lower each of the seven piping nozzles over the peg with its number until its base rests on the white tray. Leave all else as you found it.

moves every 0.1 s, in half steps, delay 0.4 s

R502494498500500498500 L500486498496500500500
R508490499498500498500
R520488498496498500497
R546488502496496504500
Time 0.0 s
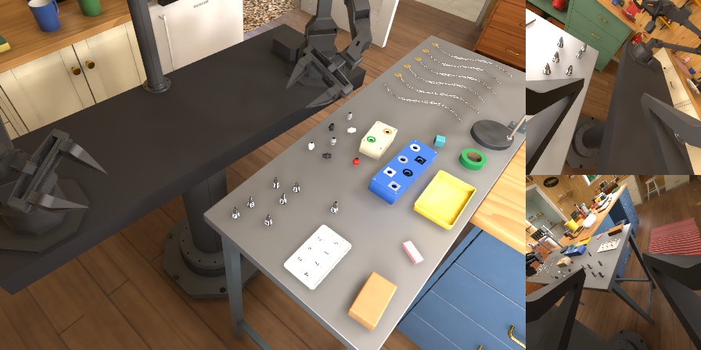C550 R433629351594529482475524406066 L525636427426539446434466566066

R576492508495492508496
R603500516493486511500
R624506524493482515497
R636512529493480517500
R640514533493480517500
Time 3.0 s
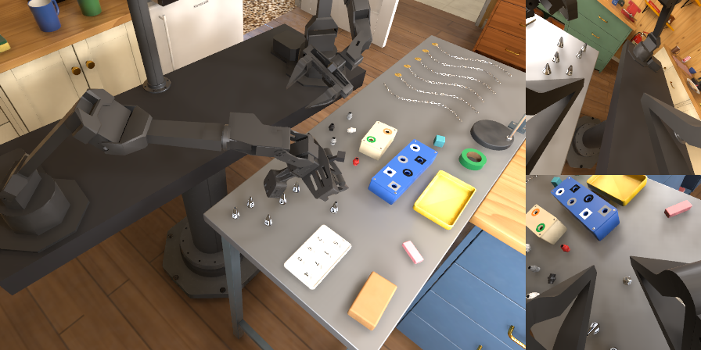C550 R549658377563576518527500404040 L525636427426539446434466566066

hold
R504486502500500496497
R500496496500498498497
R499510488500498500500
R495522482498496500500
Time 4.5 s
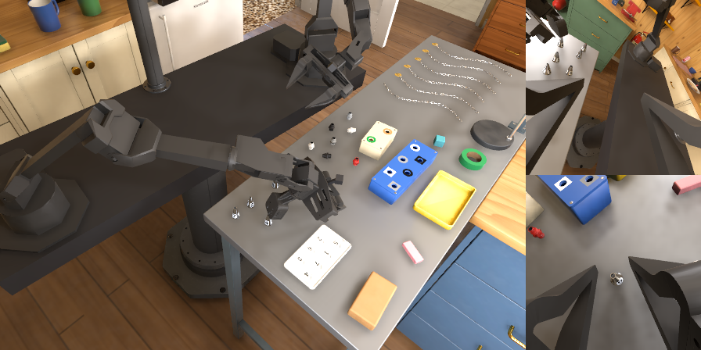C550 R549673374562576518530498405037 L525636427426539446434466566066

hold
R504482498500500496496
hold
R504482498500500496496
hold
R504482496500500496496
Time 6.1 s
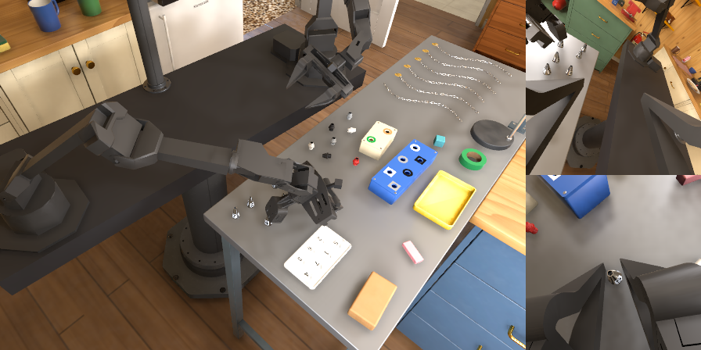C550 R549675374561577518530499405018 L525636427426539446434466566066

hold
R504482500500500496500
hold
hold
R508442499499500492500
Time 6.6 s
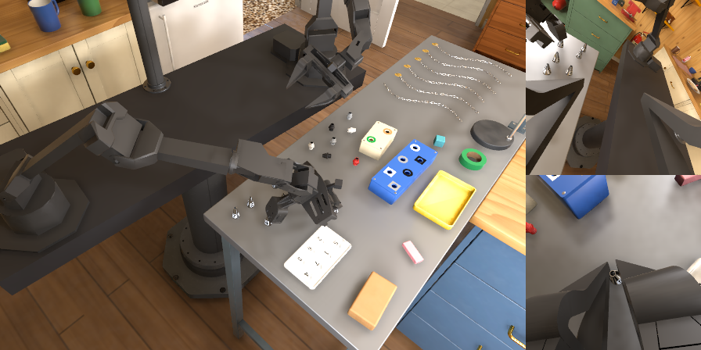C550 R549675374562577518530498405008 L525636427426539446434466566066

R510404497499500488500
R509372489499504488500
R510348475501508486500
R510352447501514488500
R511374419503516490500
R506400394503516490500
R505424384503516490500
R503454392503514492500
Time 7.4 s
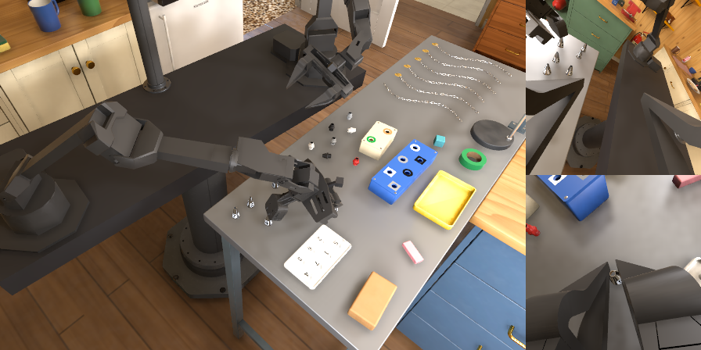C550 R549672373560578518529500404008 L525636427426539446434466566066

R503480410
R503504440
R505512464500504496500
R503510484
hold
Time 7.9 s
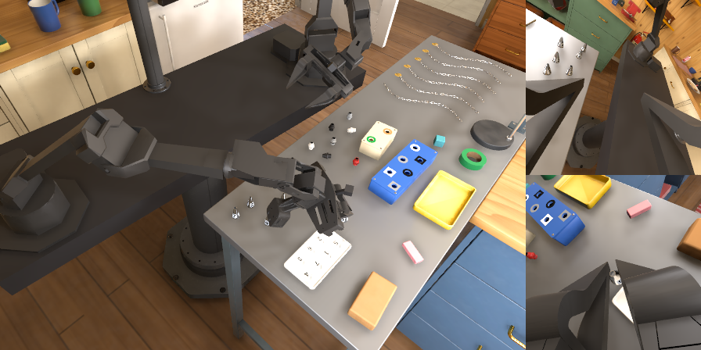C550 R550661358563576514520501402008 L525636427426539446434466566066

hold
hold
R502494502500500498500
R502502504
R502512506
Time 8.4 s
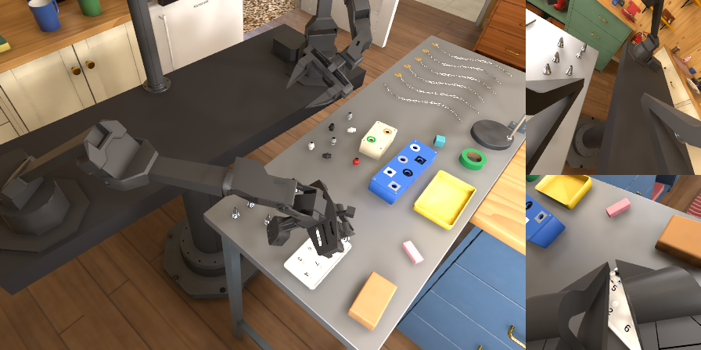C550 R550664349564576512516502401008 L525636427426539446434466566066

R501524508500498498500
R503530508
R503532508
R504526506500500496500
R504518506
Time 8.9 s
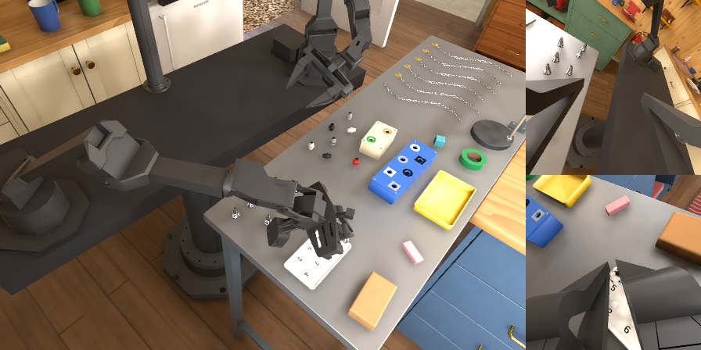C550 R550665349564576512516502401008 L525636427426539446434466566066

R504510504
R506502504
hold
hold
hold
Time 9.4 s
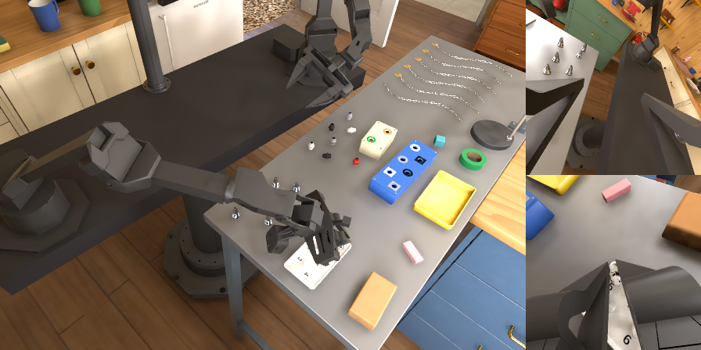C550 R550673349564576512516502401008 L525636427426539446434466566066

hold
hold
R504492504500500496511
hold
hold
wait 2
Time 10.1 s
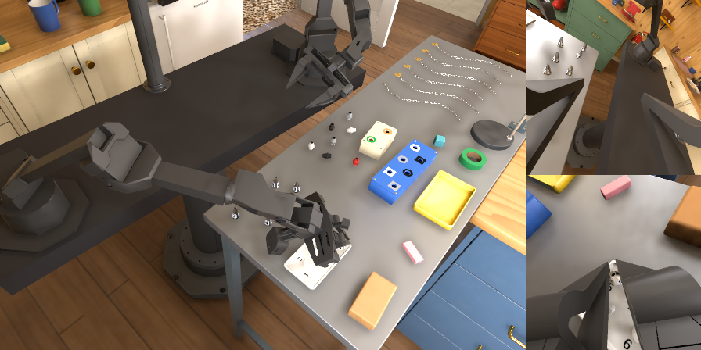C550 R550674349564576512516502401008 L525636427426539446434466566066

hold
R508442503499498492500
R510402505497498490500
R498378520497496492500
R485362539496492494506
R468358572493486491500
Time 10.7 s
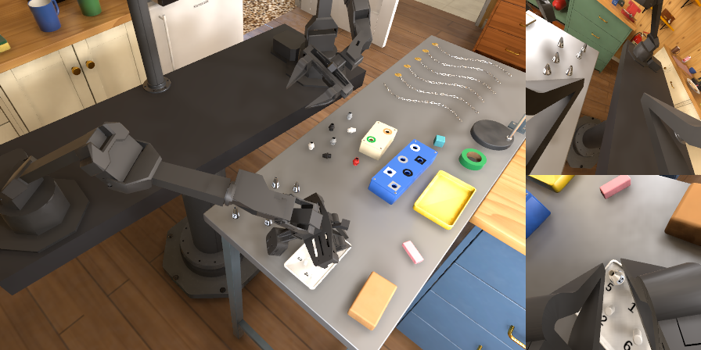C550 R550675349564576512516502401019 L525636427426539446434466566066

R454368603493480493507
R442394624490478495500
R437414635490476497506
R435428637492474495500
R435440633492476495500
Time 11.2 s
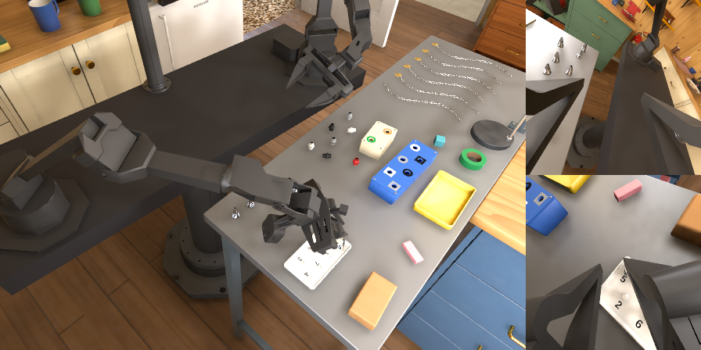C550 R546667355561578514520502402032 L525636427426539446434466566066

R445452616494480496500
R454468595
R471490564498492496500
R485506537500496496500
R495498516500498496500
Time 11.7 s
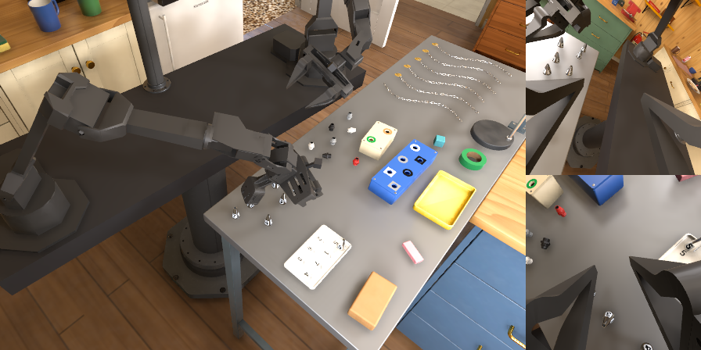C550 R533664379554582520535499406038 L525636427426539446434466566066

R502488506
hold
hold
R502494502500500496496
R500506502
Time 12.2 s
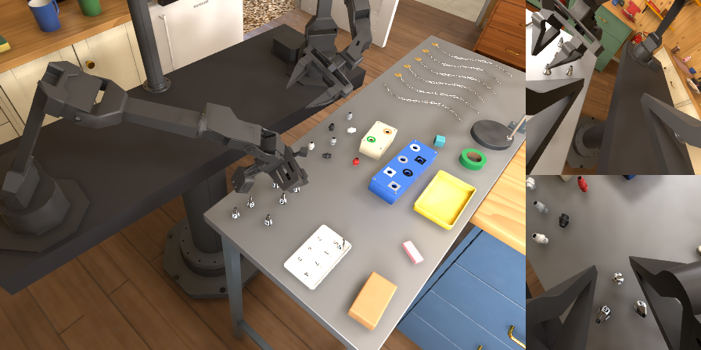C550 R528669389551583521540499408038 L525636427426539446434466566066

R500516502500500498500
R500522500500500498496
R500522500
R500516500500500498496
hold
hold
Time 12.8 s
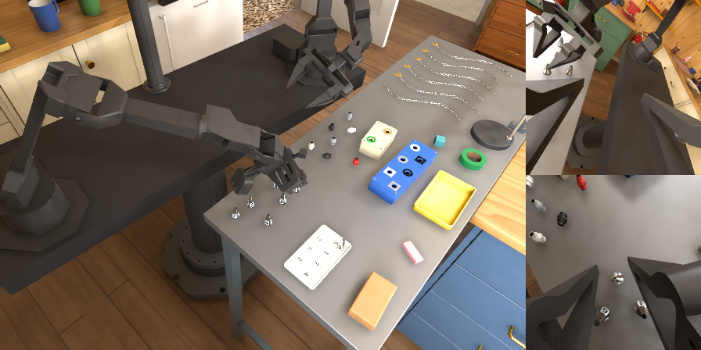C550 R528671389552583521539499408034 L525636427426539446434466566066

hold
hold
R502496502502500498500
R500498502
R500498502
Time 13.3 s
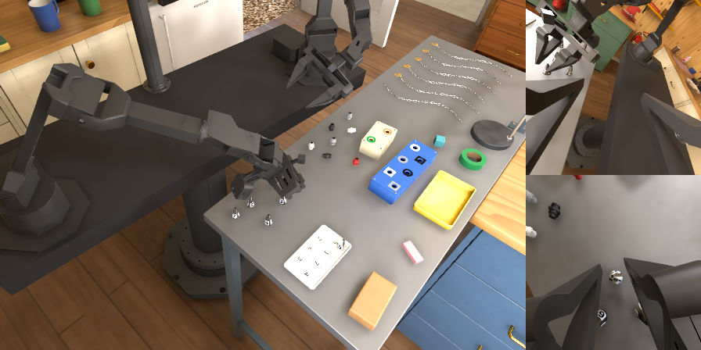C550 R527675389552583521539499408026 L525636427426539446434466566066

R500498500
hold
R502496500
hold
hold
R502494500500500498496
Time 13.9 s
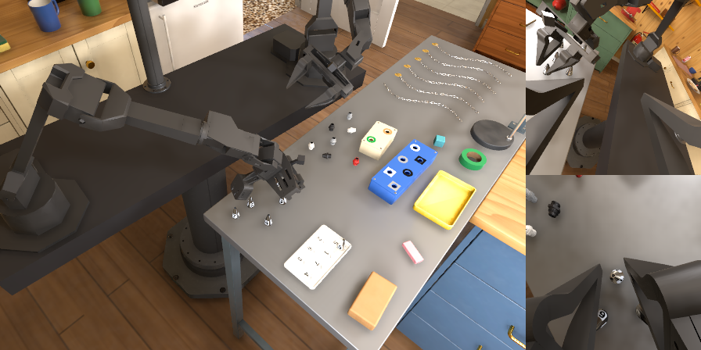C550 R527675389552583522540500408026 L525636427426539446434466566066

hold
R502492500500500498496
hold
R502492500500500498496
hold
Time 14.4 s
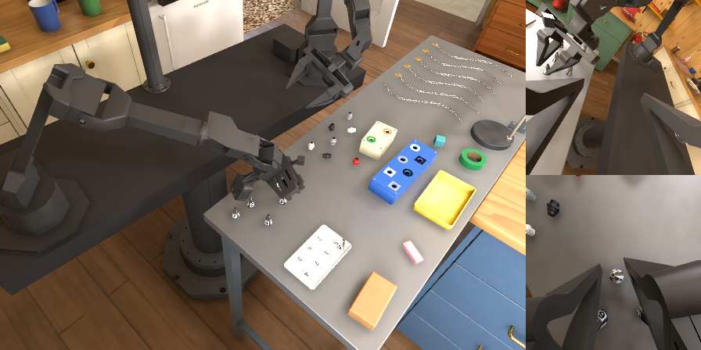C550 R527676389552583522540500408023 L525636427426539446434466566066

R502492500500500498496
hold
R502492500500500498497
hold
hold
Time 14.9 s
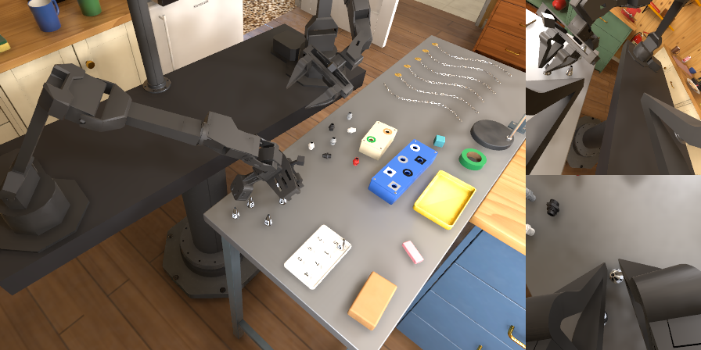C550 R527676389551583522540500408015 L525636427426539446434466566066

hold
R506452498501500492497
R510412497499500488506
R513382485501504488500
R517358467501508488500
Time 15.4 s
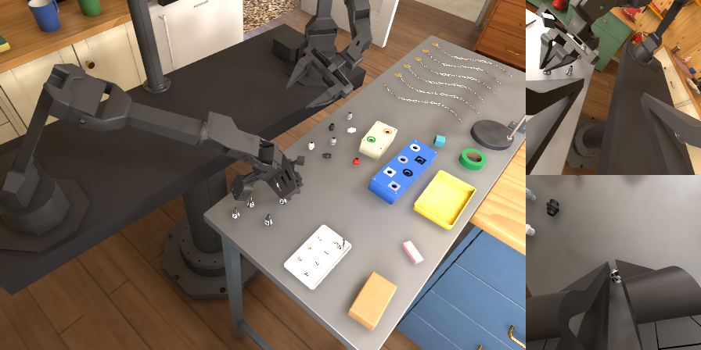C550 R527676389551583522540500408008 L525636427426539446434466566066

R529366438501514488500
R535396413501518492500
R541418391503520492500
R544436381502522494500
R544460375502524496500
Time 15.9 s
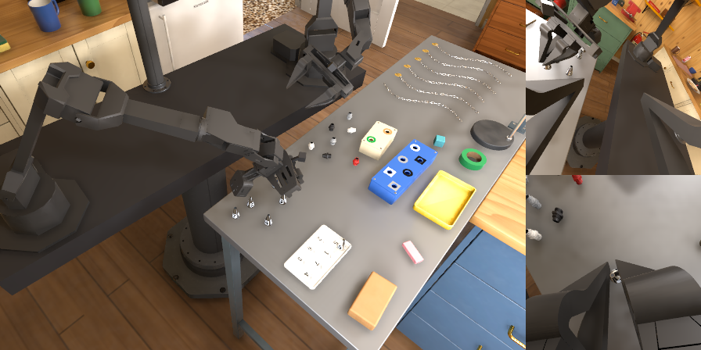C550 R527670388551584521538501407008 L525636427426539446434466566066

R546472375502524496500
R546478379502522496500
R543480385502520496500
R539486395502518496500
R533490408
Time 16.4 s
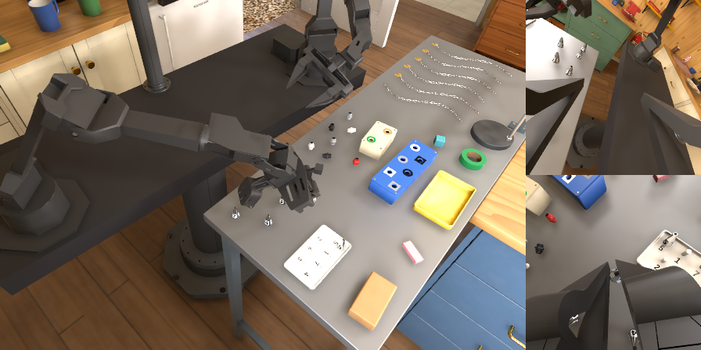C550 R534660370554583516527501404008 L525636427426539446434466566066

R528494426
R523496444
R515500463
R510502479500500494500
R507504491
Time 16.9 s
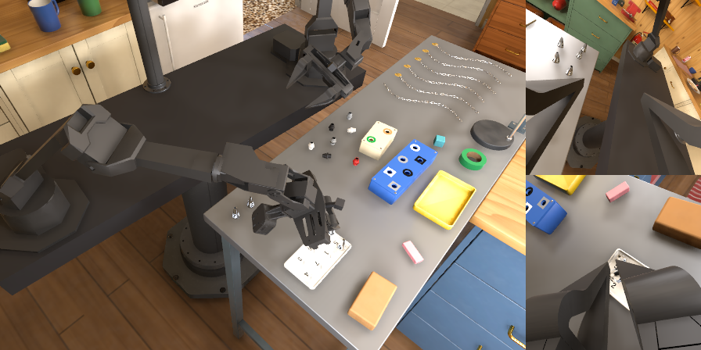C550 R542661349555583511514504401008 L525636427426539446434466566066

hold
hold
hold
R502492500500500498500
R502498502500498498500
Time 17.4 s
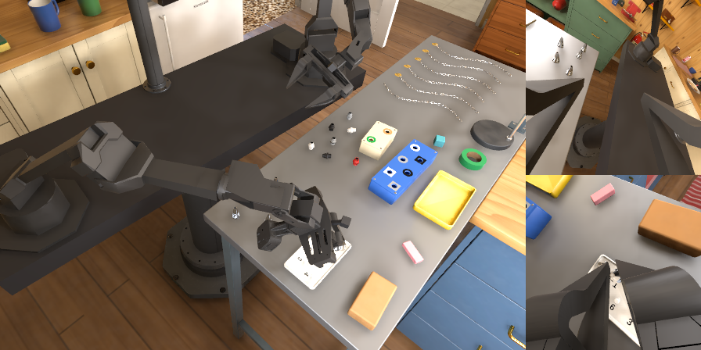C550 R544664343556582511513504401008 L525636427426539446434466566066

R502508502
R504518504
R504526502500500498500
R504530502
R504528502
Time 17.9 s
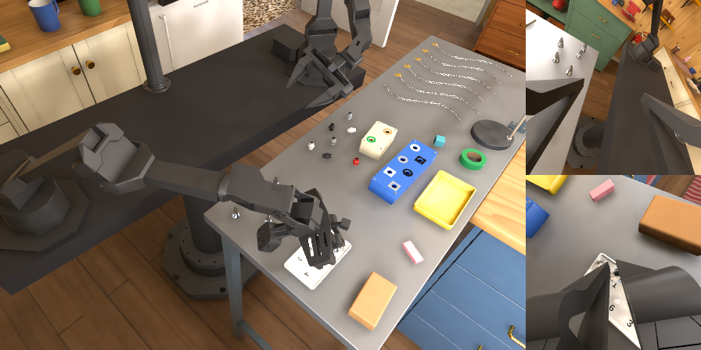C550 R544665343556582511514504401008 L525636427426539446434466566066

R504524502
R504516504
R502508504
R502500504
hold
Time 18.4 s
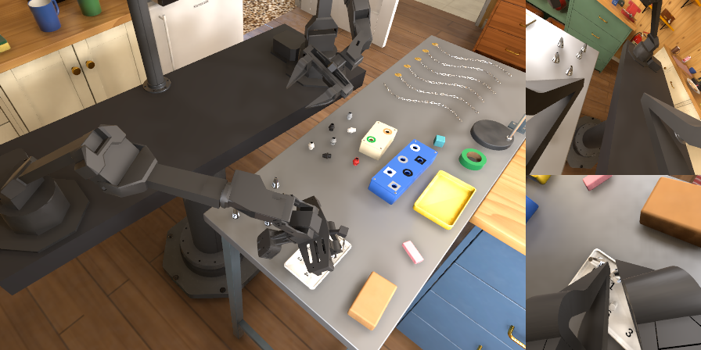C550 R544672343555583511514504401008 L525636427426539446434466566066

hold
hold
R500492504500500498511
hold
hold
hold
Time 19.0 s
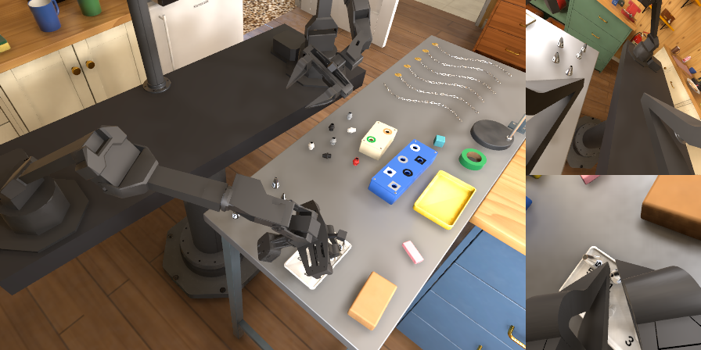C550 R544675343556582511513504401008 L525636427426539446434466566066

R506480502
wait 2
R510440503499498492500
R510406505497498490500
R495382510497498490500
R477372516497498492503
R452360528495496488500
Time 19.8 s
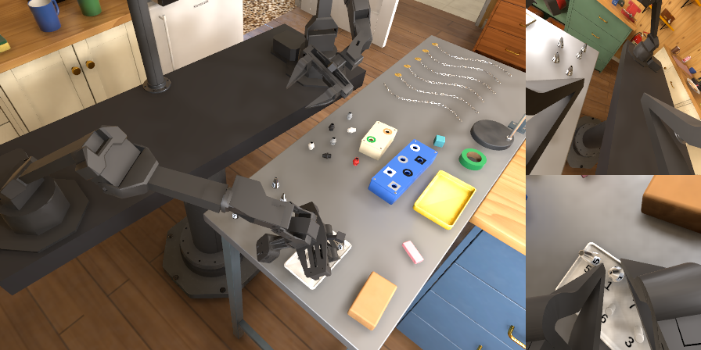C550 R544676343555583511513505401019 L525636427426539446434466566066

R426368544495494488504
R407390557495492488500
R395410564495490490505
R388424567495490490500
R388434565493490489505
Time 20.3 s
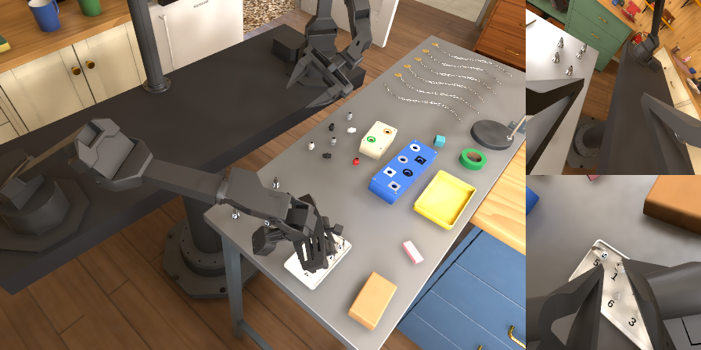C550 R540670345554584512514505401022 L525636427426539446434466566066

R389442563493492489500
R391450561495492490500
R391460561495490492500
R393470562495490492500
R407480555
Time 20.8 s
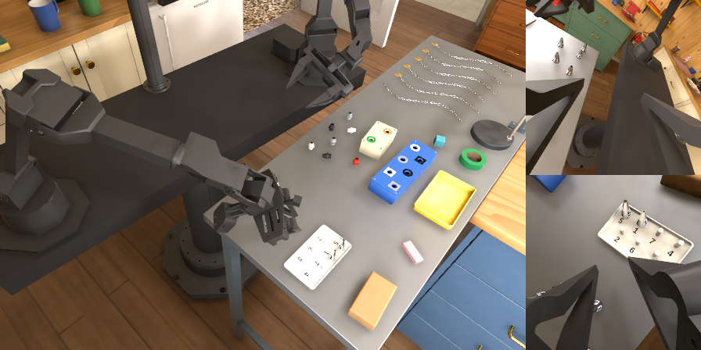C550 R522663354552584513520503402035 L525636427426539446434466566066

R424492542497496492503
R450510528498498496500
R469522516500500498500
R485514509500500498500
hold
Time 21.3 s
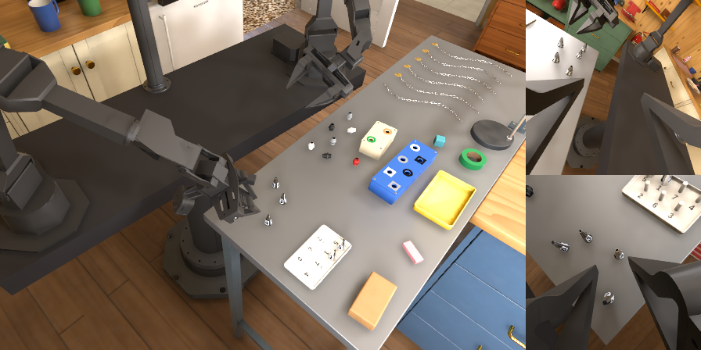C550 R499663366551585514526500403036 L525636427426539446434466566066

hold
R502492502
hold
hold
R500498502500500498497
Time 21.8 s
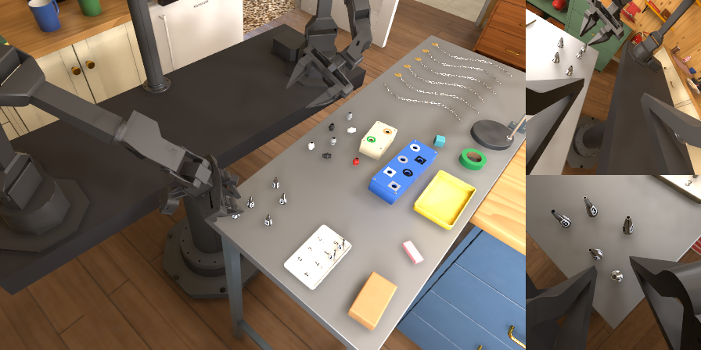C550 R491669370550585514527500404039 L525636427426539446434466566066

R500506502500500498496
R498516502500500498496
R498526500
R498530500500498498496
R500526500
R500518500500500498500
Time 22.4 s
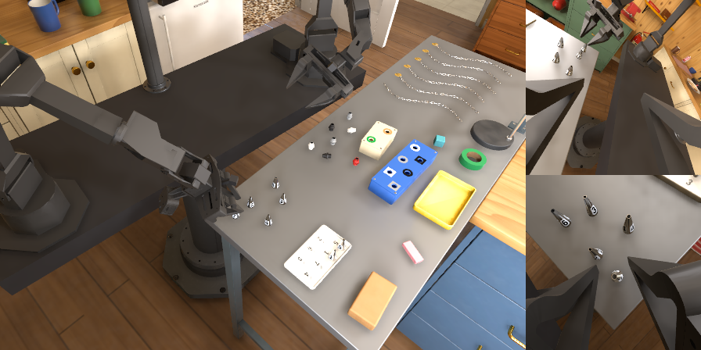C550 R491669370551585514527500404032 L525636427426539446434466566066

R500512498
hold
hold
hold
hold
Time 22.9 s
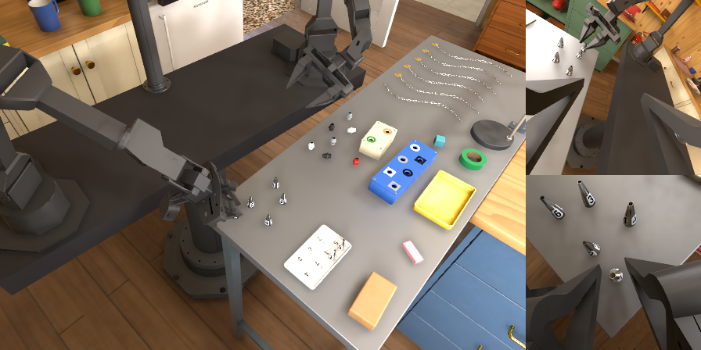C550 R491674370551585515528500404028 L525636427426539446434466566066

R500500498500500498496
hold
R500500498500502498496
R500498498500502500500
R500498498500502500496
hold
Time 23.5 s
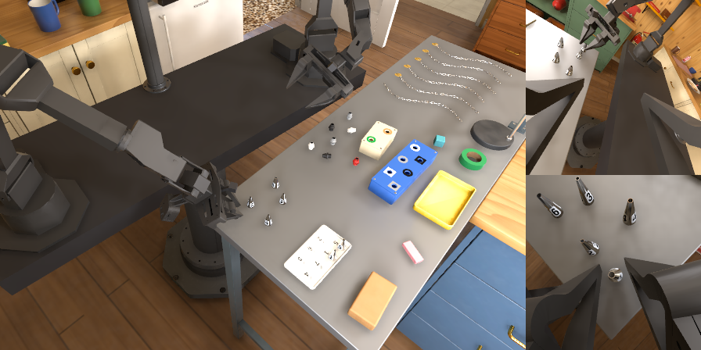C550 R491675370551585515528500404024 L525636427426539446434466566066

R502496500500500500496
hold
R502496500500500498497
hold
R502496498500500498497
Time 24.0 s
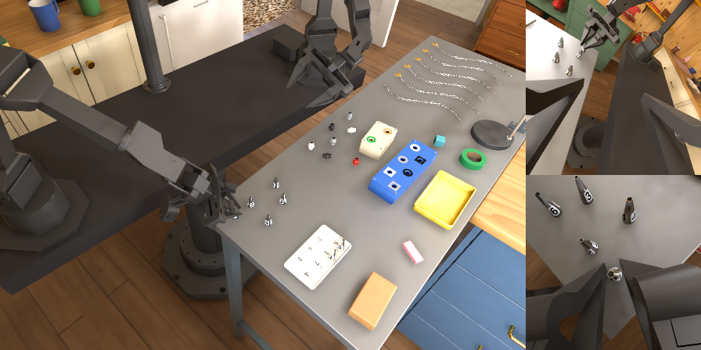C550 R491675370551585515527500404016 L525636427426539446434466566066

R502496498
R502496498
hold
hold
R506462496498500494500
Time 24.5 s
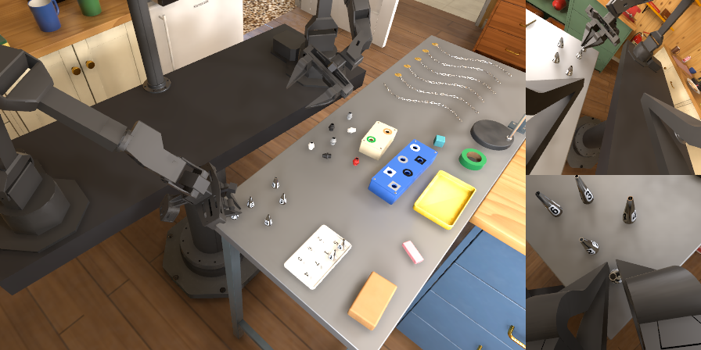C550 R491675370551585515528500404009 L525636427426539446434466566066

R512426495499500490500
R523394486499502488500
R542370473497504486500
R566388453499508490500
R585418437498512496500
R600446424498514498500
R609474416500514502500
R617482415500514500500
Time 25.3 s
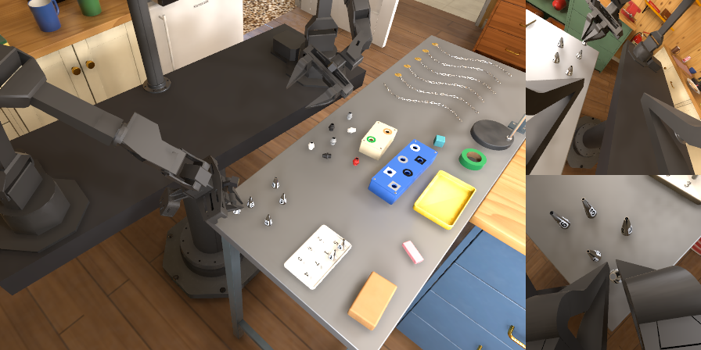C550 R493667369551585515527501404009 L525636427426539446434466566066

R619484415500514498500
R615484419498514498500
R607486422498514498500
R594488429498512498500
R583490436498510496500
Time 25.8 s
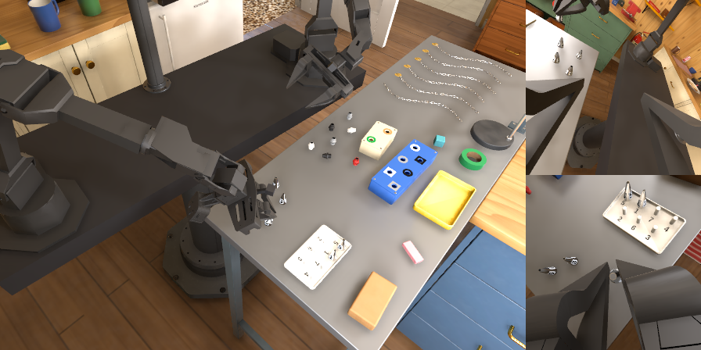C550 R512660355552585510518501402009 L525636427426539446434466566066

R573492444
R564492453
R551496460
R539498469
R524502480500502496500
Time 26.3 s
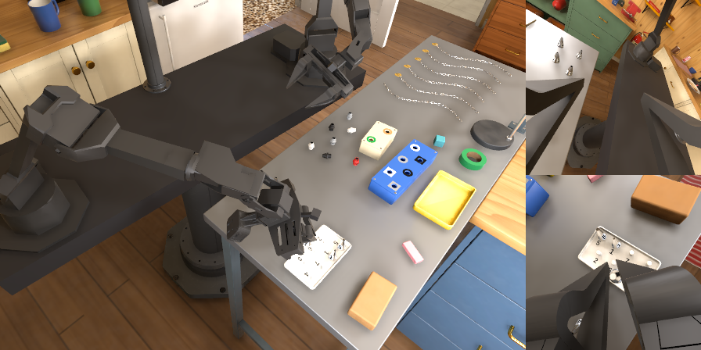C550 R531661343552585506511501401009 L525636427426539446434466566066

R513504489
R506504494
hold
hold
hold
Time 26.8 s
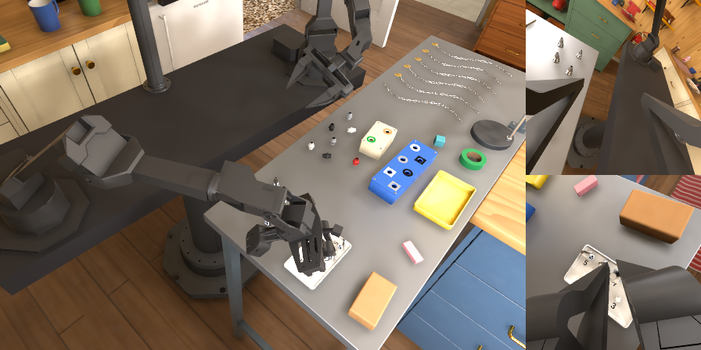C550 R538664337552585506510501400009 L525636427426539446434466566066

R504470498499500492500
R502464498499500490500
R502480498
R500498496499500492500
R500514496498500494500
R500530496498500498500
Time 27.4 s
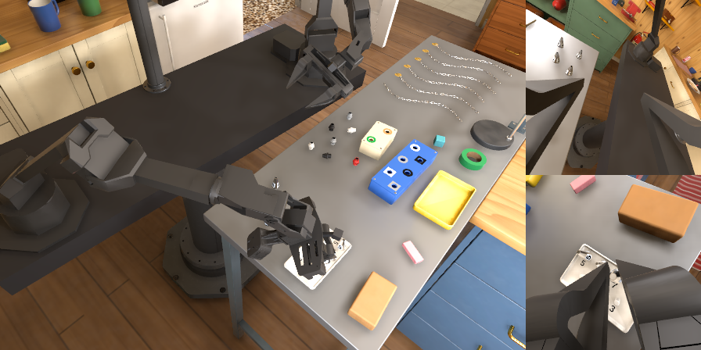C550 R539666337552585506509501400009 L525636427426539446434466566066

R500526498
R502520498
R502512498
R502500498500500498500
hold
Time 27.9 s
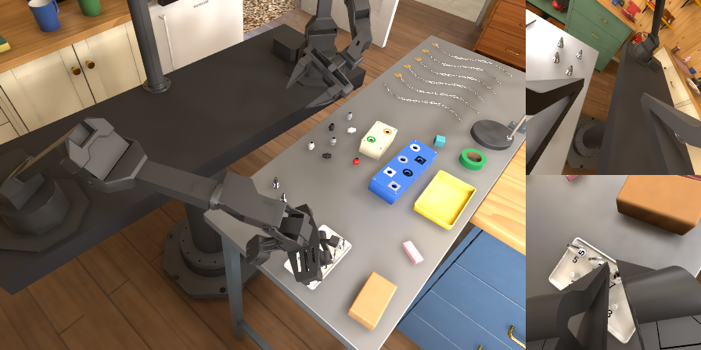C550 R538672337553585506510501400009 L525636427426539446434466566066

hold
R500500500500500500511
hold
hold
R502492500500500498500
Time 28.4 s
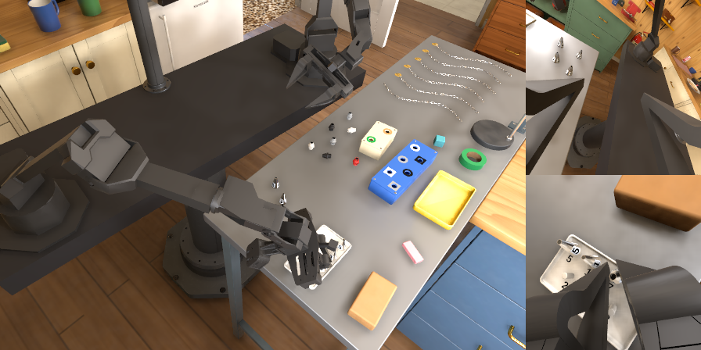C550 R538675337553585506509501400009 L525636427426539446434466566066

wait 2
R506448498498500494500
R508408501497500490500
R497384514497496490500
R481364531497492488507
R459356555497488486500
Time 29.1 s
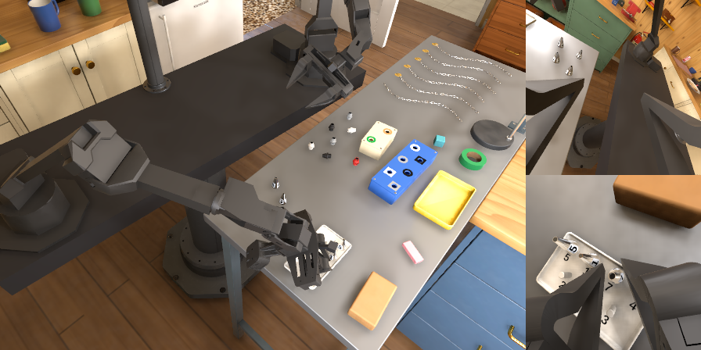C550 R538676337552585506509501400020 L525636427426539446434466566066

R437370579497486486507
R420394596495486486500
R411414603495484486504
R412434601495484486500
R416454594497486488500
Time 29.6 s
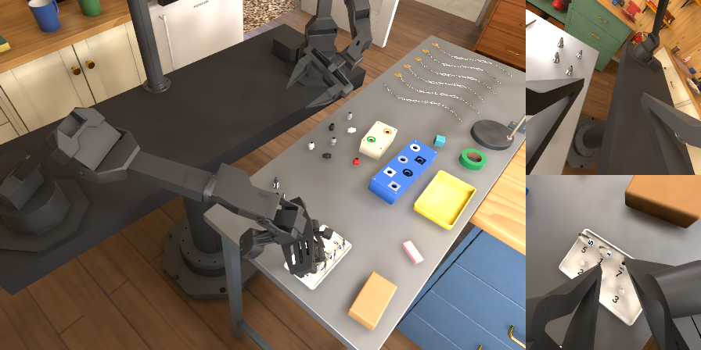C550 R533668341551586508513502401033 L525636427426539446434466566066

R429470579499490488500
R447484562
R467504541499496492500
R482518525500498496500
R493510513500498498500
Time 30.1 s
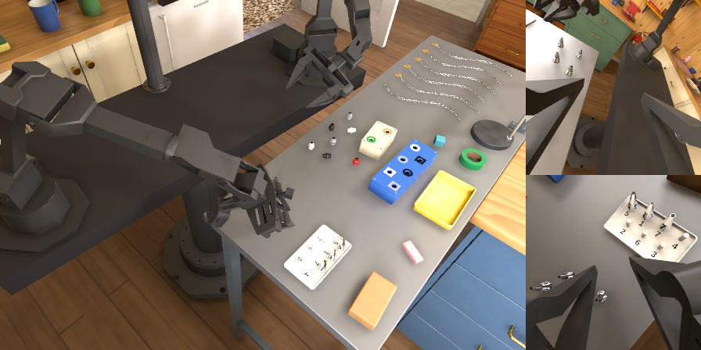C550 R516664359551585512523500403038 L525636427426539446434466566066

R498498506
hold
R502492502
R502492502498500498496
R502502502
